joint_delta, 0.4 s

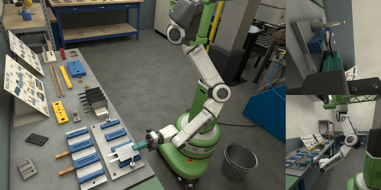R joints 65 -54 -43 84 -47 40 -90, 688 226 51, 100 -1 0, 0 0 100, 3. Torso joints 585. Base. Camera 976 741 841, -41 -68 -61, -87 48 5

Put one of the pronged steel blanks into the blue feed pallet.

R502508502484506507497498 B500500500
